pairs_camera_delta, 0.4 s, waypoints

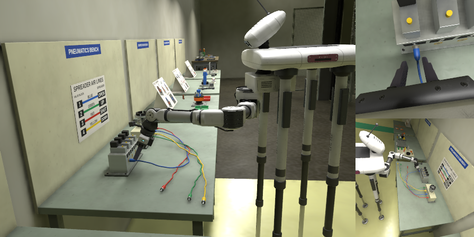R -198 179 1407, -40 88 26, 6 -26 96, 34. Base. Camera 1420, -5 -96 -26

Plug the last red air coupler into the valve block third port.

position x=+65 y=-21 z=-70 rotation rx=-1.1 ry=-27.0 rz=-7.9 | base forward=+0 left=+0 turn_left=+0.0
